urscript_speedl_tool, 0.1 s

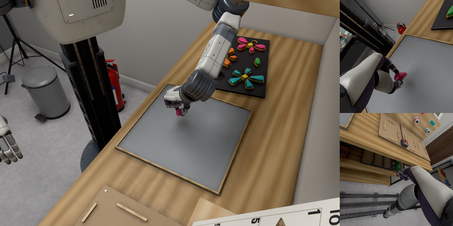R -509 639 476, 0 100 0, 60 0 -80, 96, tips 15 -12 123, 21 106 124, 4 106 125, -13 107 122, -28 104 102. L 26 654 630, 0 100 0, 61 0 -79, 8, tips 15 -32 124, 16 -65 125, 7 -45 63, -10 -42 57, -21 -41 52. Base. Camera 724, -1 73 69, 100 2 0

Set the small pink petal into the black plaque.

speedl(in_tool([0.000, 0.000, 0.000, 0.00, 0.00, 0.00]), a=5) # right
rq_move(0) # right
set_thumb([0.000, 0.000, 0.000]) # right
set_index([0.000, 0.000, 0.000]) # right
set_middle([0.000, 0.000, 0.000]) # right
set_ring([0.000, 0.000, 0.000]) # right
set_little([0.000, 0.000, 0.000]) # right
speedl(in_tool([0.149, -0.005, 0.000, -0.04, -0.01, -0.71]), a=5) # left
rq_move(255) # left
set_thumb([0.000, 0.000, 0.000]) # left
set_index([0.000, 0.000, 0.000]) # left
set_middle([0.000, 0.000, 0.000]) # left
set_ring([0.000, 0.000, 0.000]) # left
set_little([0.000, 0.000, 0.000]) # left
set_base([0.000, 0.000, 0.00])
